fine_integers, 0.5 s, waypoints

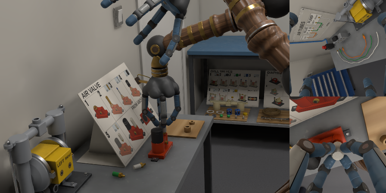R 601 127 105, 0 -1 -100, -99 -13 0, 21, tips 0 -21 178, 20 0 179, 0 20 178, -20 0 178. L 647 462 506, 74 28 -61, 2 -92 -40, 195, tips 0 110 179, 110 0 179, 0 -110 179, -110 0 179. Camera 549 1585 705, 7 -94 -32, -100 -5 -7
60138,12694,10492,23553,-20734,111,2078,0,-2076,17793,2017,13,17885,6,1962,17813,-2007,2,17829,64681,46151,50617,-25144,2101,-11105,19540,0,10976,17882,10984,0,17878,-1,-10982,17880,-10982,2,17879

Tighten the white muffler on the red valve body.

60196,12780,10571,27881,-14387,-6,2879,0,-2629,17773,2660,-8,17855,29,2555,17792,-2575,-3,17820,64666,46180,50613,-25141,2103,-11105,19540,0,10979,17881,10987,0,17877,-1,-10986,17877,-10987,2,17877
